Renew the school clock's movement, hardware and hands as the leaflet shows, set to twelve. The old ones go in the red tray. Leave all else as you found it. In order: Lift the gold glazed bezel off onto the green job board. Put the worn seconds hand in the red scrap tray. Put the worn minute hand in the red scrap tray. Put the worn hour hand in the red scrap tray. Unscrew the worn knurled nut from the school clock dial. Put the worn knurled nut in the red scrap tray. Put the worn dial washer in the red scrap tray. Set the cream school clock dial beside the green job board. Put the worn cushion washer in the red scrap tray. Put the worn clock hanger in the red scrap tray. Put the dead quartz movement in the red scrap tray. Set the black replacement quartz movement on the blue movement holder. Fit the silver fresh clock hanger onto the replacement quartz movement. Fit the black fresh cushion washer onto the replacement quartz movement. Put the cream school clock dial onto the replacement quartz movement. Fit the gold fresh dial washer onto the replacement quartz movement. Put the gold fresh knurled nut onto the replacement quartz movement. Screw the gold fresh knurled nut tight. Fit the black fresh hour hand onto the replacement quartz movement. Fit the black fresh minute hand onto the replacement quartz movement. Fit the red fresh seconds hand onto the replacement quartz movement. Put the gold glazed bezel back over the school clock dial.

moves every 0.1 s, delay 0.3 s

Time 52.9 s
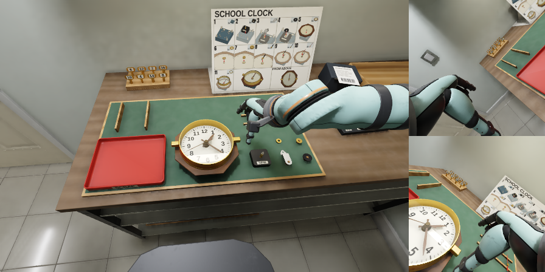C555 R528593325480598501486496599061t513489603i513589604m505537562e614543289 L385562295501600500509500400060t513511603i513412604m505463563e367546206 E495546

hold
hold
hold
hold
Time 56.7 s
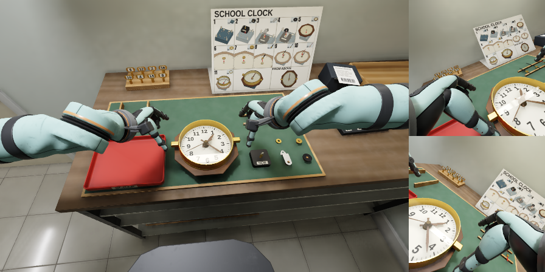C555 R528593324479598499491499600061t513489603i513589604m505537562e613543289 L476593320550587505509501400060t513511603i513412604m505463563e385558274 E495546

hold
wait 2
L500497498
hold
hold
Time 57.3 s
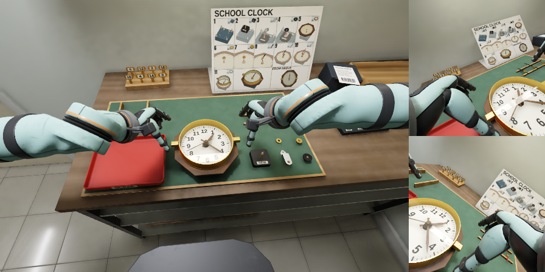C555 R528593324479598499491499600061t513489603i513589604m505537562e613542288 L477593319550587505509501400060t513511603i513412604m505463563e385557274 E495546

hold
R499501499t500505501i500495501 L500501499t500495501i500505501
R499503499t500509500i500491499 L501503499t500491500i500510496
R499503499t500511496i500489495 L501504499t500489496i500512492
R499503499t500513489i500488488 L501504499t500487489i500509488
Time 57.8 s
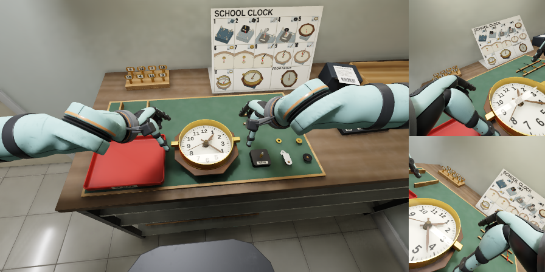C555 R528593324479598499491499600061t513490603i513589604m505537562e613542288 L477593319550587505509501400060t513510603i513413604m505463563e385557274 E495546

R499503499t500512487i500489488 L502504499t500488487i500509488
R499503499t500511490i500490492 L502503499t500489490i500510493
R499503499t501511495i501490497 L501503499t501489495i501511497
R499503499t501510498 L501504499t501490498i501505499
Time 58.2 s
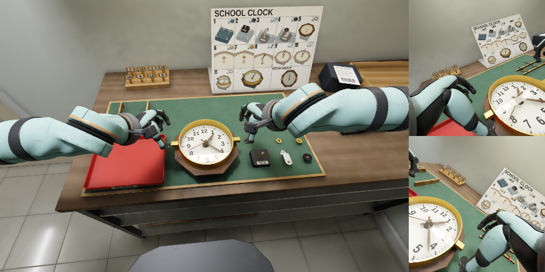C555 R528595324479598499491499600037t513505598i513572597m505537562e613544289 L478595319550587505509501400037t513495598i513428596m505463563e386559274 E495546

R498503500t501505500i501495500 L501504499t501495499i501505500
R498504500500499500500i500496500 L501504499
R499504499 L501504500
R499503498 L501503500
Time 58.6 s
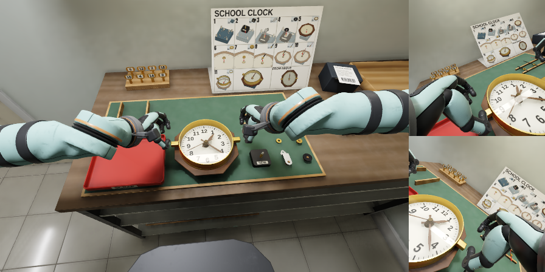C555 R527597324479598499491499600019t514517591i514562592m505537562e613545289 L478598319550587505509501400020t514483591i514438591m505463563e386561275 E495546

R499503499 L501503499t500499500
R499503499t500503499i501496499m500500499 L501504499
R499503499t500501500i500501500m499500500 L502504499
R498503499t500502499i501498499m500500499 L501503499500499500500i500502500
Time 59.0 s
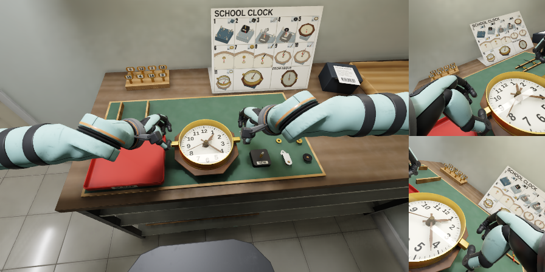C555 R527599324479598498490500600017t514518591i514558592m505537562e612547290 L479600319550587505509501400018t514482590i514441591m505463563e387562275 E495546

R498503499i500502500m500500501 L501503499t500496499i501506498m500500498
R499503499 L501504499t500499500i500501500m500500499
R499503499 L501504499i500498501m500500501
R499503500t500499501 L502504499t500501501m500500501
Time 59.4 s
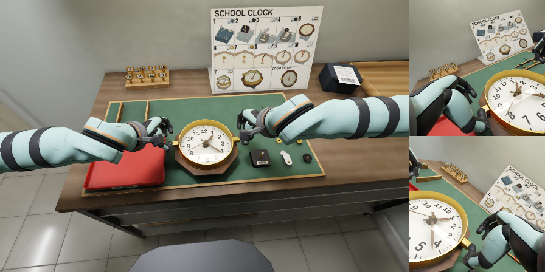C555 R526602324479598498490500600014t514520590i515557591m505537562e612549290 L479602319550587505510500400016t514481590i514442591m505463563e387564275 E495546

R499503500 L502504499
R499503499 L501503499
R499504499 L500501499
R499503499
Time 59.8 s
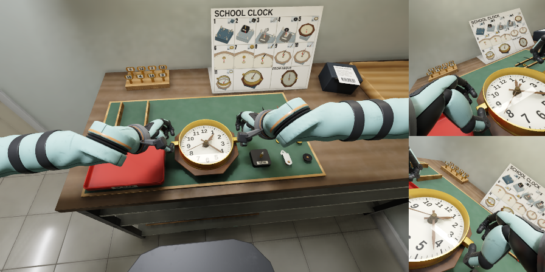C555 R526604324479598498490500600015t514520590i515559591m505537563e611550291 L480605319550587505510500400015t514480590i515442592m505463563e388566275 E495546

R499501499
hold
hold
hold
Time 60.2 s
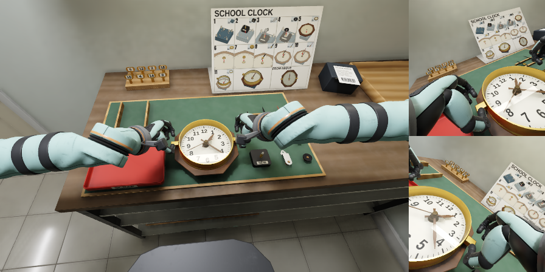C555 R526606324479598498490500600015t514520591i515559591m505537563e611552291 L480605319550587505510500400015t514480591i515441592m505463563e388567275 E495546

hold
hold
R499498499
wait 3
R500503499 L501505499
R500508499 L502511499
R500509499500499500500 L502512499
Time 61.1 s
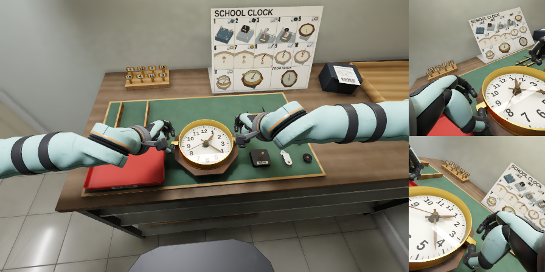C555 R525606324479598498490499600015t514520591i515559591m505537563e610552291 L480605319550587505510500400015t514480591i515441592m505463563e388567275 E495546

R500508499 L502510499
R500504499 L501509499501499500500
L501510499
R500499499 L502507499
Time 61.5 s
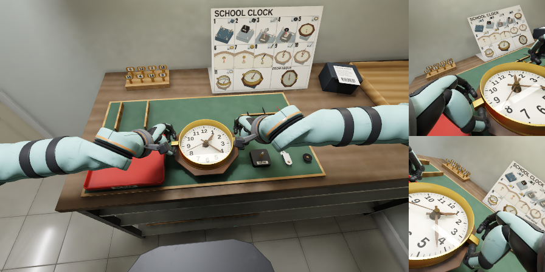C555 R525609324479598498490500599015t514520591i515559591m505537563e610554291 L481610319550587505510500400015t514480591i515441592m505463562e389570274 E495546

hold
hold
Rt500503500i500498501 Lt500497500i500503500
Rt500505500i500496501 Lt500495500i500505500
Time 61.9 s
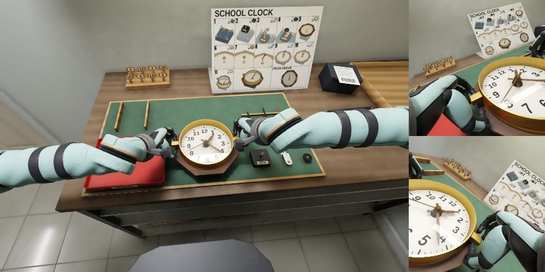C555 R525610324479598498490500599015t514520591i515559591m505537563e610555291 L481613320550587506511501401015t514480591i515441592m505463562e390574273 E495546

Ri500495500 Li500505500
Ri500495500 Li500505500
Rt500502500i500495500 Lt500498500i500505500
Ri501495500 Li501505500
Rt501502500i501495500 Lt500498500i501506500
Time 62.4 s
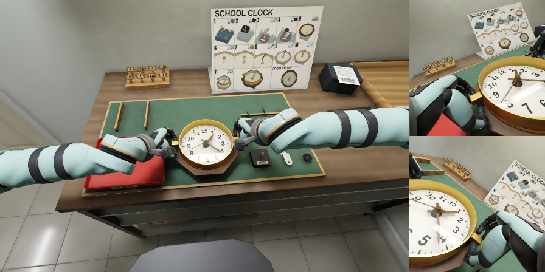C555 R525610324479598498490500599010t514523591i515555592m505537563e610555291 L481613320550586506511501401010t514476591i515445592m505463562e390574273 E495546

Rt501503500i501494500 Lt500497500i501506500
Rt500499499i500499499 Lt500497500i500506500
Rt500501498i500497497m500500499 Lt500496500i500505499
Rt500505497i501495496m500500497 Lt500496500
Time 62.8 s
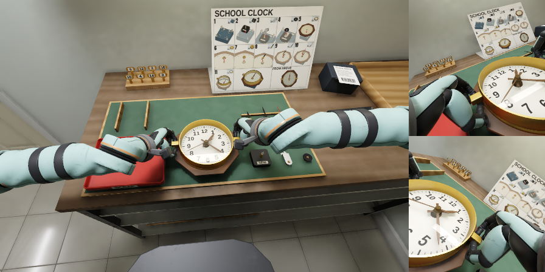C555 R525610324479598498490500599005t514526591i515550592m505537563e610555291 L481613320550586506511501401004t514474591i515451592m505463561e390574273 E495546

Rt500507497i501494497 Lt500496500
Rm500500497 Lt500495500
Rt501507497i501493497m500500497 Lt500495500
Lt500495499
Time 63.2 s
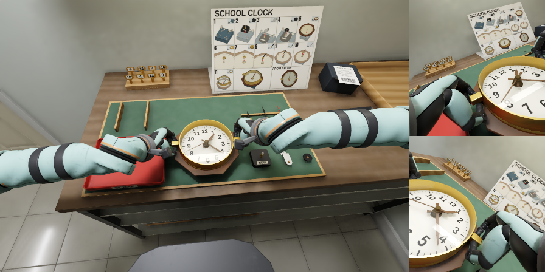C555 R525610324479598498490500599005t515526590i515549591m505537562e610555291 L481614320550586506511501401000t515470591i516457592m505463562e390574273 E495546

Rm500500497 Lt500498498i500503498
L501499499t500496497i501506497m500500498
Lt501493495i502508495m500500497
Rm500500498 Lt501493496
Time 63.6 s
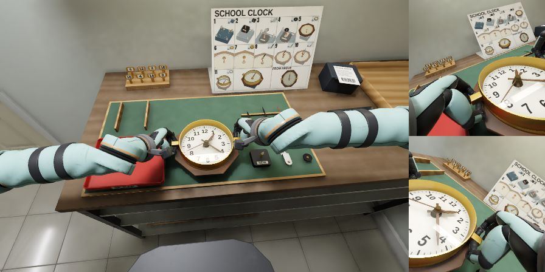C555 R525610324479598498490499599004t515526590i515548592m505537557e610555291 L481613320550586506511501401000t515467591i516457592m505463562e390574273 E495546

Lm500500497
Lt501495498i501504498
Rm500501498 Lm500500497
Lt501497499i501503499
Lt500496498i500504498m500500498
L500498499505500501500t501495497m500500498e500501499
L500498499510500501500i501505496m500500498
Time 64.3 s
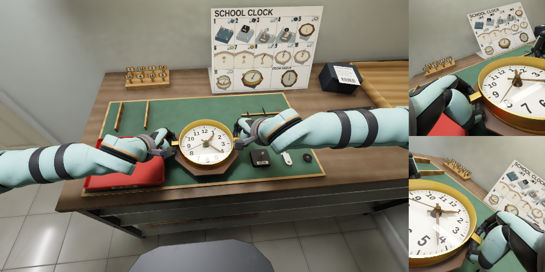C555 R525610324479598498489499599004t515526590i515548592m505537554e610555291 L481614320550586506511501401000t515466590i517458591m505463557e390574273 E495546

L500499498512500501500m500500498
L500499498511500501500t501494497m500499498
L500499499507500501500t501493497i500506496
Lt501492496i499507495
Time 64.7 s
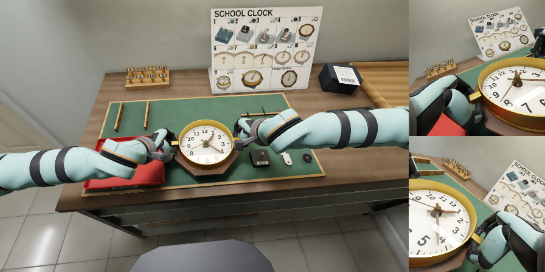C555 R525610324479598498489499599005t515526590i515548592m505538553e610555291 L481614320549586512510508401000t515466590i516458592m505463555e390575272 E495546

Lt501491495i500508494
Lt501490494i502509494
Lt502489493i502510493
R500496499 L500497499497500499500t501493496i501507496m500500498
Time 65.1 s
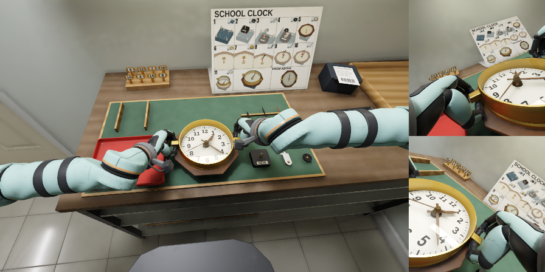C555 R525610324479598498489499599005t515526590i515548592m505538553e610555291 L481614320548585522510519402000t515466590i516458591m505462553e390579270 E495546

R500493499 L500494499493500499500t500499499i500502499
R500492499 L500491500491500499500i500501499m500500501
R500490499 L500489500492500499500t500499499m500501503
R500485501 L500485500495500500500m500501504
R500480505 L500481505m500501504
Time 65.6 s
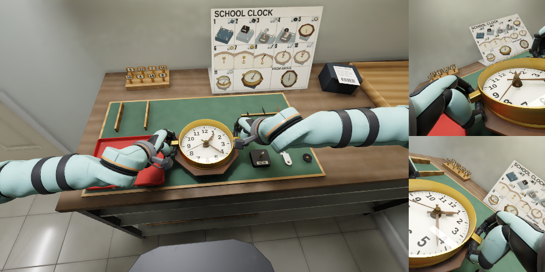C555 R525609324479598498489500599005t515526590i515548592m505538553e610555291 L481613320549586517510513401000t515466590i517458591m505462551e390577271 E495546

R499483521 L499483522e503482511
R498489539 L498488539t500499499
R497494550 L498493549m500500501
R498497554 L497497553
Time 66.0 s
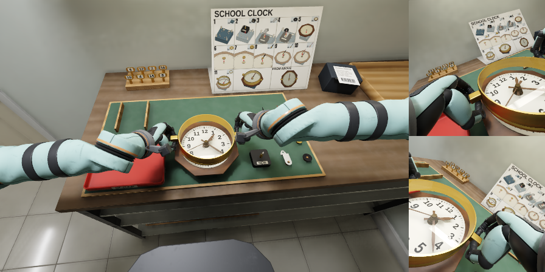C555 R525603326479598498489499599005t515526590i515548592m505538553e610551291 L481607321549587510511505401000t514467590i516457591m506463555e390571274 E495546

R498497554e480502515 L497498554
R498499552e478503515 L498499552
R498508548e476510515 L498508548
R498520541 L498520541
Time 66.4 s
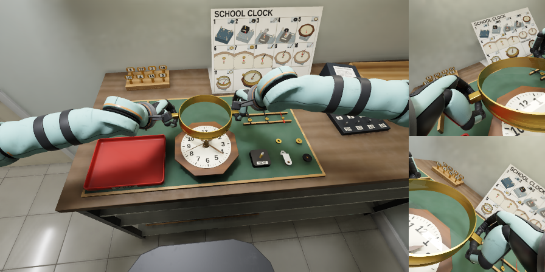C555 R524601346479598497489500599005t515526590i515549592m505538553e605550296 L480605341549587509510505401000t514467590i516458591m506463557e394566280 E495546

R498533525 L498533525
R499540508 L499541508
R500534499 L500535500e510519498
R500524497 L500523498
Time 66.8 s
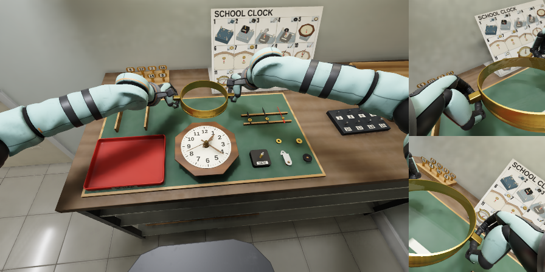C555 R523605367479598497489501599005t515526590i515549592m505538553e595554302 L479609363549587509510504401000t514467590i516458591m506463557e403566287 E495546

R500516498 L500515497
R500511499 L500511498
R500505499 L500506499
hold
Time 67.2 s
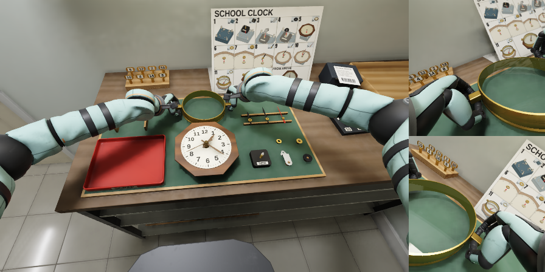C555 R523619369479598498489500599005t515526590i515549592m505538553e593562301 L479623365549586510510505401000t514467590i516458591m506463557e407573286 E495546

Lt501496499i501503498m500500501
Lt501492497i501507496m500499500
Rt500505498i501494497 Lt501494498i501506497m500500498
Rt500502499i500498499 Lt501495498
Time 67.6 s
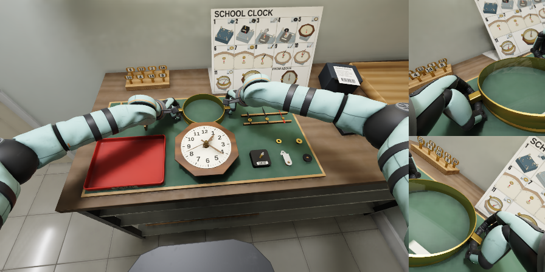C555 R523624370479598498489500599005t515526590i515548592m505538553e592565301 L479627365549586510511505401000t514467589i516458591m506463557e408576286 E495546

Rt500499500i500501500 Lt501494497m500500498
Rt500498500 Lt501493497i500507496m500500498
Rt500498500i500502500 Lt501492496i500508495
Rt500497500i500503500 Lt502491495i501509494m500499498
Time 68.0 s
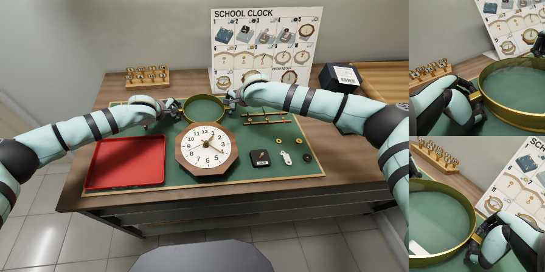C555 R523624370479598498490500599005t515526590i515549592m505538553e592565301 L479627365549587510511505401000t515466590i518458591m506463555e408576286 E495546

Rt500495500i499507499m500500501 Lt502490494i502510493
Ri499508500m500499505 Lt502489494
Rt500498500i499506500m500500505
Rm500500505
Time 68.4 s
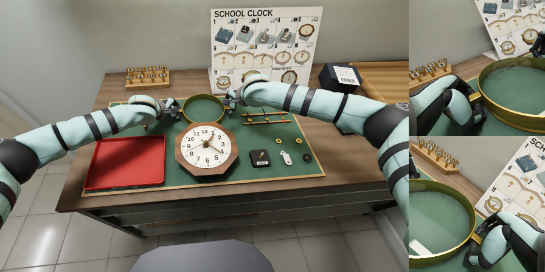C555 R523624370479598498490500599009t515523590i515552592m505538553e592565301 L479627365549587510511505401000t514466590i516458591m506462553e408576286 E495546

Rm500500505 L499499499
L494499499
L488498498
Rm500500501 L486498497
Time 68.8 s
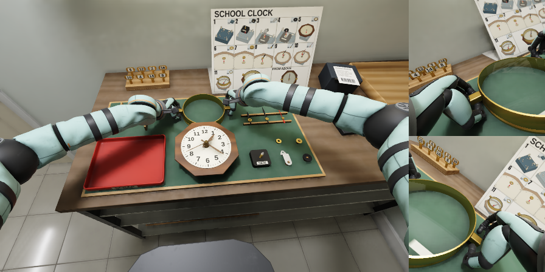C555 R523624370479598498490500599016t514520590i514559592m505537559e592565301 L479627365549587510511505401000t514466590i517458591m506462553e408576286 E495546

L487496498
R503496499 L491489498t501495497i501504496m500501502
R507493499m500500501 L497479498t500505500i499493499m500502506
R506488499 L501466496t500512501i498485500m500500507
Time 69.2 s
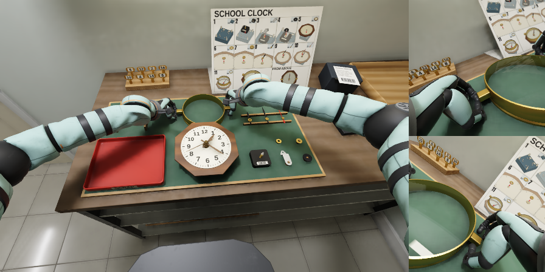C555 R523624370479598498489500599015t514520590i514559592m505537562e592565301 L475627365549587510511506401000t514466590i517458591m506462553e405575285 E495546

R503481499 L504457492t500514503i497485501m500499506
R501470498 L511459480t500510502m500500505e491479502
R501462495501499500500 L519468466t500504500e493486500
R502463487503491500500 L524478458e497495499
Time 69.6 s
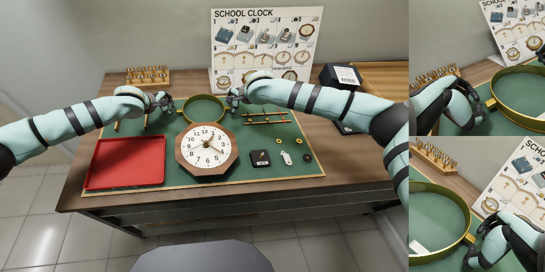C555 R525620370479598498489499599015t514520590i514559592m505537563e594563301 L473616364549587510511506401004t514472590i516449591m506463559e402570284 E495546

R502470478504482500500 L527484455
R502480472505475501500 L529486454
R502488468507470501500 L529487456499501500500
R502492465507468501500 L527490461500505500500
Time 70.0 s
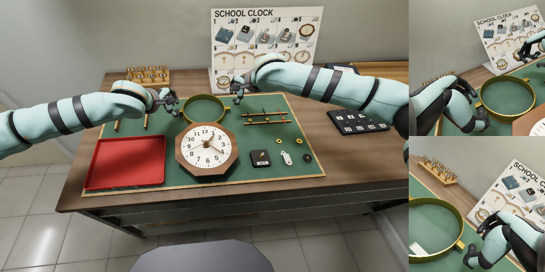C555 R526606366479598500480496598015t514520590i514559592m505537563e599555300 L482604349549586511511506401013t514479591i515442592m506464563e398564284 E495546

R501493464507468502500 L523493468502511501500
R501493463507468502500 L515496480505521503500e497493500
R501493463507468501500 L507499491507530504500e489486497
R500493463507468501500 L503500496508534504500e488482497
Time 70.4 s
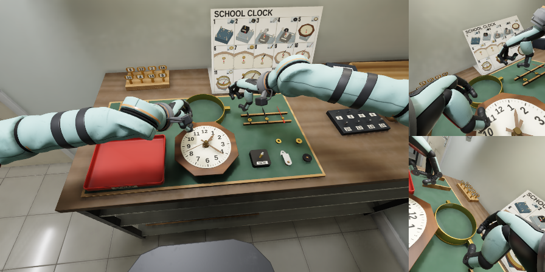C555 R527601352478598501440486579015t514520590i514559592m505537563e609552292 L494599332549587509506507400013t514479591i515442592m506464563e400566285 E495546

R500493463507468502500 L502499496508535504500
R500493465506469502500 L503498496508535504500
R501494467505472501500 L504499496508535503500
R501495474504478501500 L503498498508535503500e510473509
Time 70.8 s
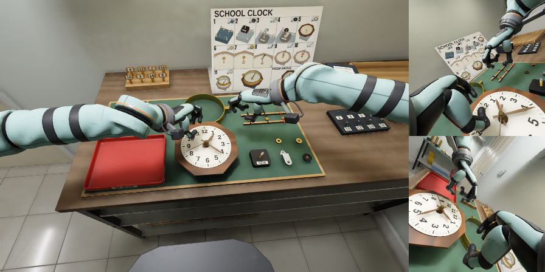C555 R527598337476597501411478540015t514520590i514559592m505537563e616551285 L497599327545589497461516409013t514479591i515442592m506464563e398561285 E495546

R500496483503485501500 L503497499508534504500
R499498491501492501500 L504498497508534503500
L504498496508535503500
L504498496509535503500
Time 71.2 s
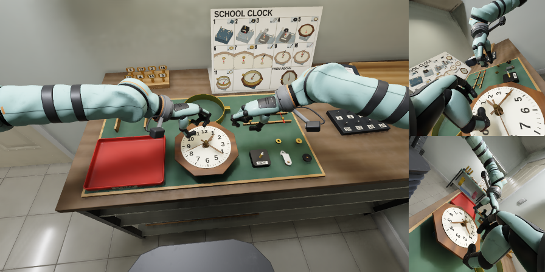C555 R528596324475597500403475503015t514520590i514559592m505537563e619554282 L498600326534593488420522444013t514479591i514442592m506464563e399549288 E495546

L505499495508534503500
L505499495508534504500
L504499495509534504500
L504500495509534505500
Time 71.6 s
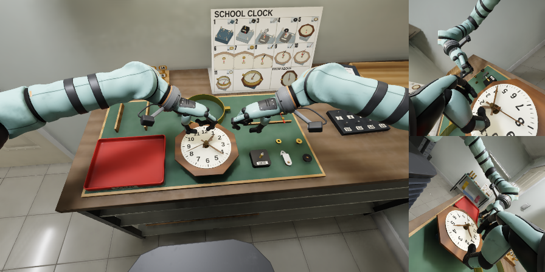C555 R528596323474597499403474499015t514520590i514559592m505537563e619555281 L500600324522596485402521495013t514479591i514442592m506464563e406557291 E495546

L503500495509533505500
L503499496508532504500e533490510
L503499496508530504500
L502499496507524504500
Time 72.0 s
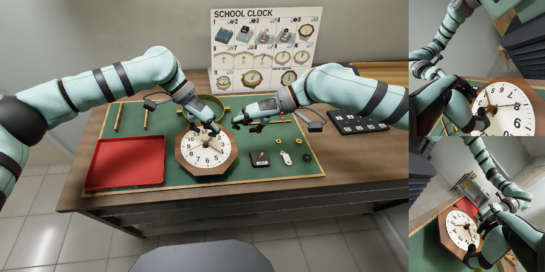C555 R528596323474597499403474499015t514520590i514559592m505537563e619555281 L502600323509599490413513547013t514479591i514442592m506464563e419558296 E495546

L501499497505516503500
L500499498502508502500
hold
hold
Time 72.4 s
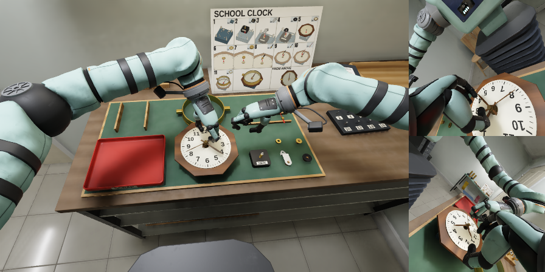C555 R528596323474596499404474499015t514520590i514559592m505537563e619555281 L503600322502600498438502579013t514479591i515442592m506464563e431554300 E495546

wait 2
Rt503502501i500503501
Rt520511503i499517506m499501514
Rt536528497i502540503m498522537
Rt538543485i503552492m498566538
